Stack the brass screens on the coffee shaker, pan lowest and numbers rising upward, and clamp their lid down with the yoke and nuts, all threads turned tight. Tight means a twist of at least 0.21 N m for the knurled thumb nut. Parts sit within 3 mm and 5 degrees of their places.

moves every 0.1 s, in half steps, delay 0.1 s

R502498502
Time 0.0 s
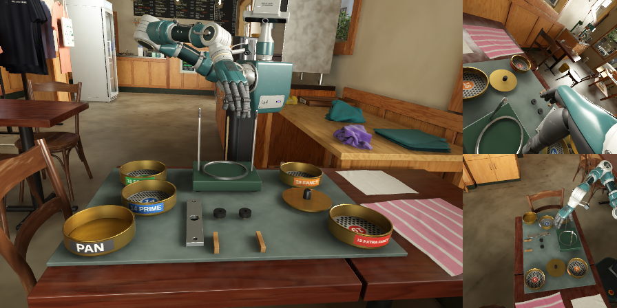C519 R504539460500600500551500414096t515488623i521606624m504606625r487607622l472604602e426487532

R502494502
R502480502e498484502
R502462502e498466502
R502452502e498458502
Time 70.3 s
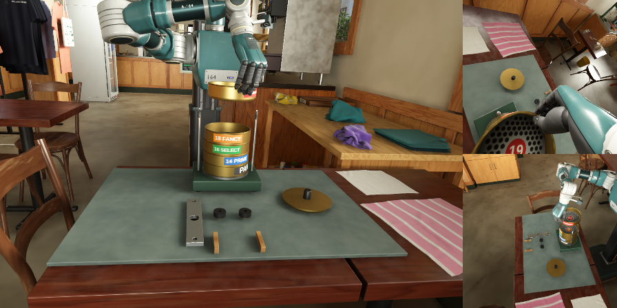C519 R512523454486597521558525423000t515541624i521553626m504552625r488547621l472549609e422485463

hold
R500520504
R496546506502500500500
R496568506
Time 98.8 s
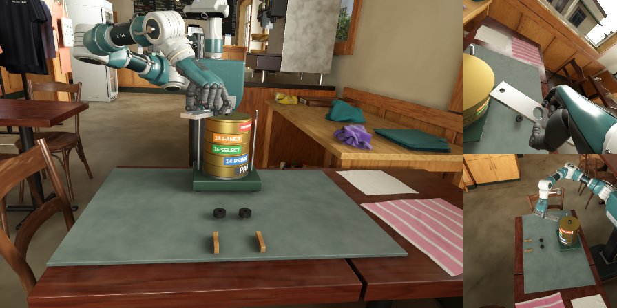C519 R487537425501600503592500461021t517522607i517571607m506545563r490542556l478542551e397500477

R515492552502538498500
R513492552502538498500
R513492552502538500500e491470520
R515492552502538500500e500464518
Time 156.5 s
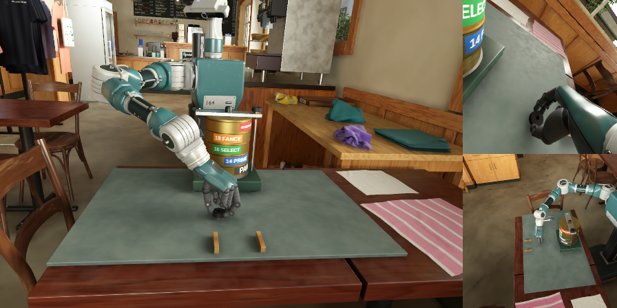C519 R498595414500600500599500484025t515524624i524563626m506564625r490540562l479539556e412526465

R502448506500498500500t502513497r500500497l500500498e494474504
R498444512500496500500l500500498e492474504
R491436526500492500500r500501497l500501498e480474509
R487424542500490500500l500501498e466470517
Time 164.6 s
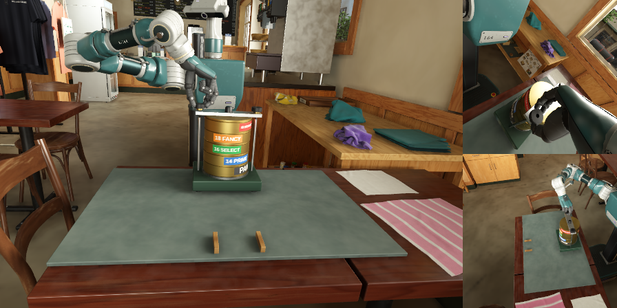C519 R477536466498600500595501530025t515528624i524568625m507567625r491540559l479541553e382506487

R502502502498604500500t502514496l500501498e463490545
R502502502498602500500r499501499
R502500502498600500500
R502500502500600500500
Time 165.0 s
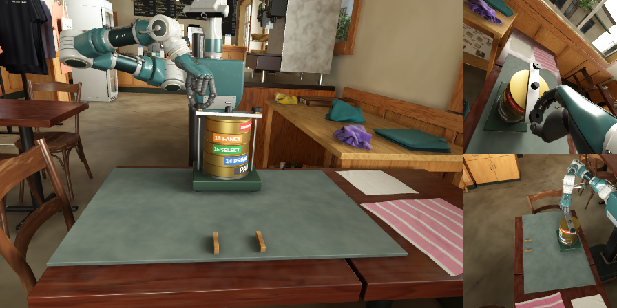C519 R477536466499600500593501464025t515527624i524567625m507566625r490541557l479541551e378504493

R502500502500600500500t502515496r500501499
R502500502498602500500e546436481
R502500502498606502500
R502500502500608502500
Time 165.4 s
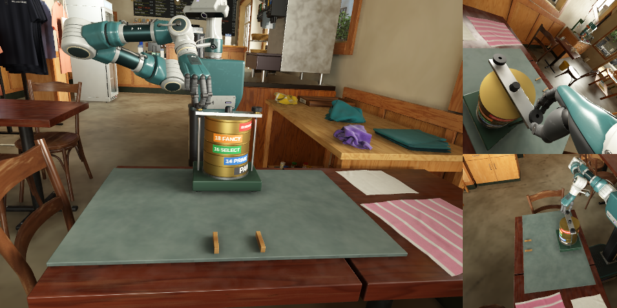C519 R477536466500600501545501411025t515527624i524567625m507566625r490542556l478542551e383494491

R500498500500608502500e597422474
R500498500498592502500t501509498i499496499m500497499
Rt500502500i500499500m500499500
R500500500500494502500t501500500i500502500m500501500
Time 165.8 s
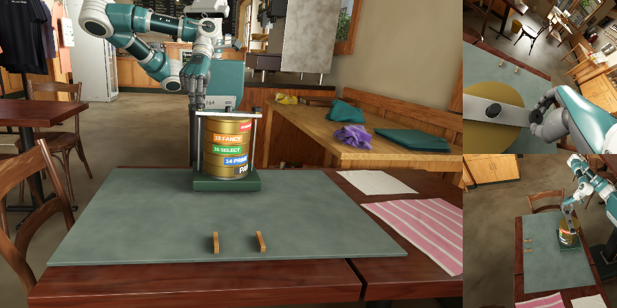C519 R478536466501600501472501404025t515526625i524566625m506565625r490543556l478542551e402478486

R500500502502442500500t501500500i500503500m500502500
R502502502504408500500t501500499i500504500m500503500
R500502502502394500500t500499499i500504500m500504500e405578532
R502500504500394500500t500497499i500504500m500505500r500499502l500499501
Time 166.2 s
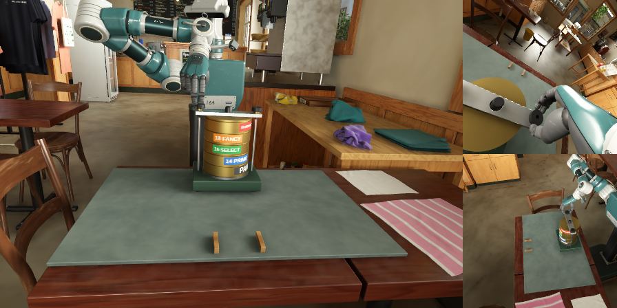C519 R478536466500600501503501400030t515523625i524569625m506567625r490543556l478542551e393485487

R504498504500396498500t499497500r500499504l500499503
R504500502502398498500m500503500r500497505l501497504
R502500502502400498500t500499500r500499506l501498506e465550519
R502498502500400498500t500501500l500500504
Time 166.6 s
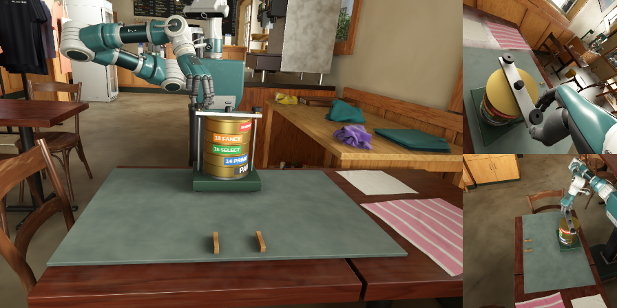C519 R477537466498600501571502430038t515520624i524573625m507572625r490541559l478540553e379500493

R504496502500398496500t500501500r500501503l500500503e500540484
R504498502502396496500r500500502l500500502
R502500502502394498500r500500502
R502498502502394498500l500500502
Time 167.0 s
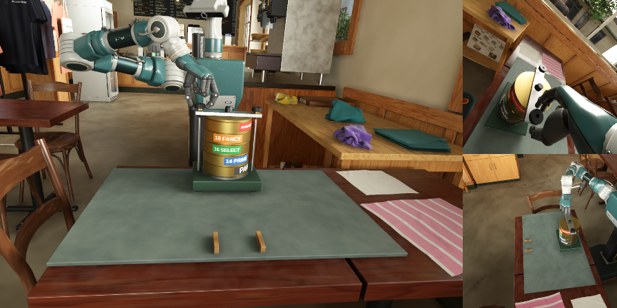C519 R477537466499600500600501507037t515521624i524573625m507573625r490540564l479539558e382508487

R502498502502394498500r500500501l500500501e557500447
R502498504500394500500
R502498504500396500500
R504498502502396500500e579490450
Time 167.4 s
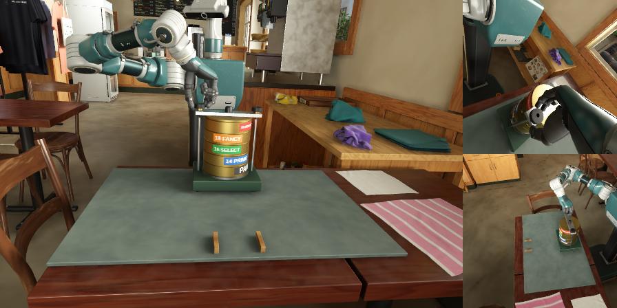C519 R477537466500600499573501569037t515521624i524573625m507573625r490540566l478539560e391507479

R502498502502394502500
R502498504500400502500t500503500i500498500m500498500e575490464
R502500504500434502500t500505500i500496500m500496500
R500498502500472502500i500496500m500496500
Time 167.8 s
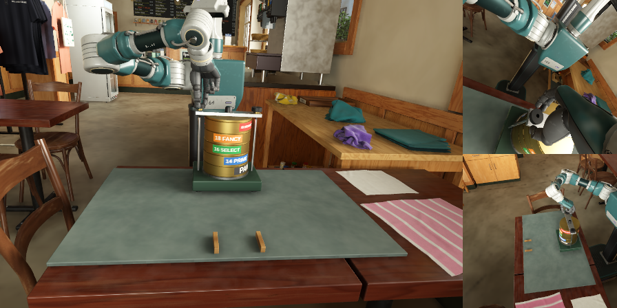C519 R478537466501600500498500600035t515522624i524572625m506572625r490540566l478539560e410506468

Rt500504500i500496500m500496500
Rt500504500i500496500m500496500
Rt500504500i500496500m500501500
Rt500502500i499499500m500499500
